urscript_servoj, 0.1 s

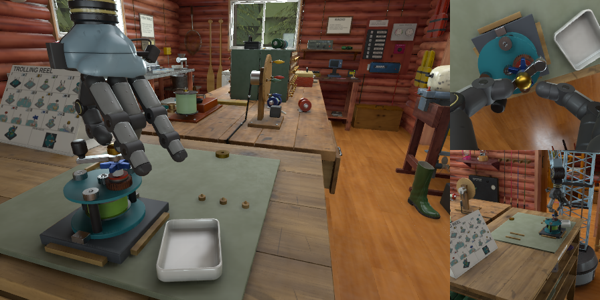R joints 16 72 29 81 -47 39 -120, 816 25 1075, 1 -1 -100, -90 44 -1, 28, tips 0 -27 158, 30 123 159, 0 24 160, -30 125 157. Torso joints 937. Camera 551 377 1223, 21 -91 -35, -97 -23 1
servoj([0.2849, 1.2625, 0.5002, 1.4129, -0.8282, 0.6746, -2.1020])
rq_move(209)
set_thumb([0.000, -0.027, 0.158])
set_index([0.030, 0.123, 0.159])
set_middle([0.000, 0.024, 0.160])
set_ring([-0.030, 0.125, 0.157])
set_torso([0.937])

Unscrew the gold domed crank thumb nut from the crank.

servoj([0.2311, 1.2399, 0.4172, 1.4103, -0.7140, 0.6408, -1.7466])
set_thumb([0.000, -0.026, 0.158])
set_index([0.030, 0.126, 0.157])
set_ring([-0.030, 0.124, 0.158])
